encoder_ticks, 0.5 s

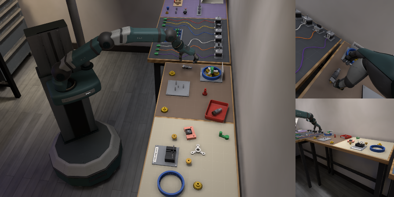R joints -70 53 44 47 22, 296 729 71, -21 9 -97, 61 79 -6, 67, tips 15 6 124, 24 87 125, 6 87 125. Torso joints 490. Base. Camera 1510 -87 1117, -67 29 -68, 44 89 -5
1251,2651,2553,2583,2300,67,15,6,124,24,87,125,6,87,125,490,0,0,2048

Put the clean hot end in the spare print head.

1251,2654,2570,2561,2309,67,15,6,124,24,87,125,6,87,125,490,0,0,2048
